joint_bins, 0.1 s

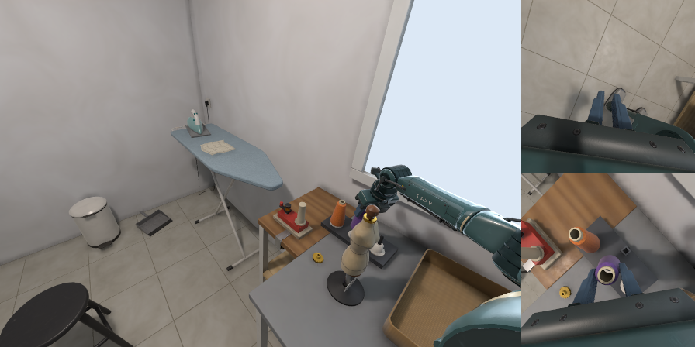R joints 43 63 -42 65 -113 65 7, 532 -564 949, 34 -9 -94, -20 -98 2, 39. L joints -19 12 3 31 -89 12 -57, 61 353 487, 21 -1 -98, 49 -86 12, 15. Torso joints 498. Base. Camera 115 -29 1450, 81 -28 -51, -33 -95 0

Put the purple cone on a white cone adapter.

127 127 128 126 128 125 127 80 128 128 128 128 128 128 128 35 128 128 128 128
